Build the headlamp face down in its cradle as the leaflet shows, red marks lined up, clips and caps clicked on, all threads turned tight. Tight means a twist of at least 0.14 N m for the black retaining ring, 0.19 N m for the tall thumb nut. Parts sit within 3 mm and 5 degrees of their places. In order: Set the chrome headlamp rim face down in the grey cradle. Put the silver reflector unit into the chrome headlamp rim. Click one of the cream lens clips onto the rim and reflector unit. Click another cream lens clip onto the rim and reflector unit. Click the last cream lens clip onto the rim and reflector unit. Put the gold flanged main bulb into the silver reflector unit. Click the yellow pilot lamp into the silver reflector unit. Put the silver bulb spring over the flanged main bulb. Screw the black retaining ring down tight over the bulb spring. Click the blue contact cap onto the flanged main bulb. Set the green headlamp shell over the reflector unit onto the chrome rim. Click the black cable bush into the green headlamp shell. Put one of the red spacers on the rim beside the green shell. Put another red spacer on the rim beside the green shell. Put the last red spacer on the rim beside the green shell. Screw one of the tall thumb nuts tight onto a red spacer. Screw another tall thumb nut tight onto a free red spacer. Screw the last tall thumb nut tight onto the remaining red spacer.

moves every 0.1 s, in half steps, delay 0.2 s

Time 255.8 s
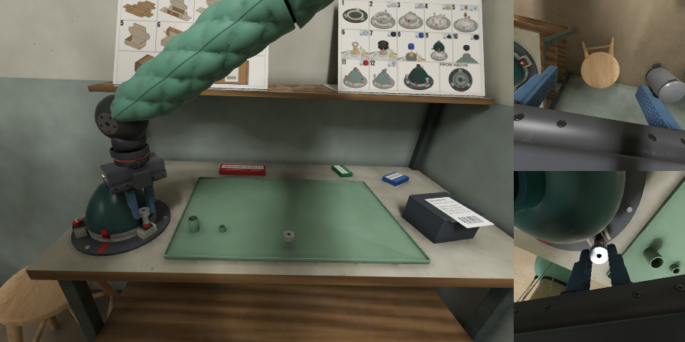C527 R439588363500600500574500568023e540460335 L336533333500600500400500501110e259479233

R503498497500614500500
R503498497500614500500e501534492
R503498497500616500500
R503498497501616498500
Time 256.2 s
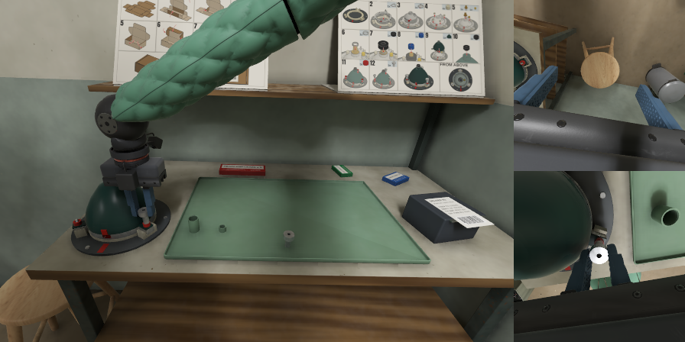C527 R439588363500600500600500494023e542464334 L336533333500600500400500501110e259479233

R503498497501616498500e501536490
R503498497500616500500
R505498497500614500500e499534489
R506498496500614500500
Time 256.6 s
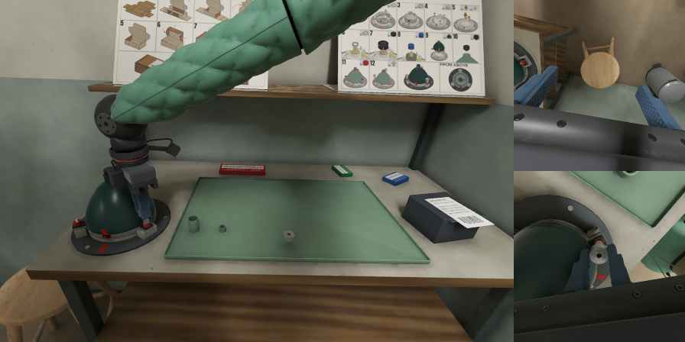C527 R439588363500600500563500422023e545471331 L336533333500600500400500501110e259479233

R506498496500616500500e500536487
R506498496500616500500
R506498494500614500500
R506498494500614500500e499540485
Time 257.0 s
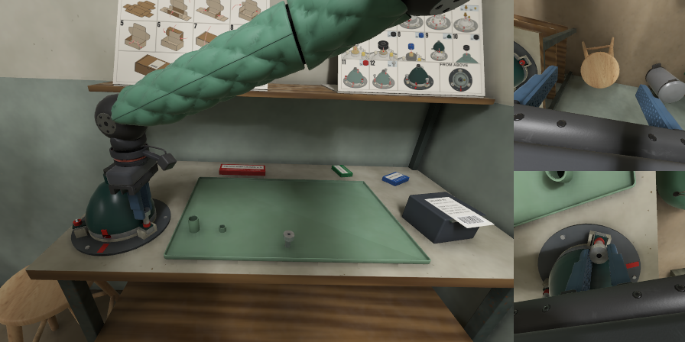C527 R439588364500600500484500401023e548477328 L336533333500600500400500501110e259479233

R506498494498616499500e496538486
R504498493498612499500e494540486
R504498493498612499500e495542482
R504498493498614499500e493544481
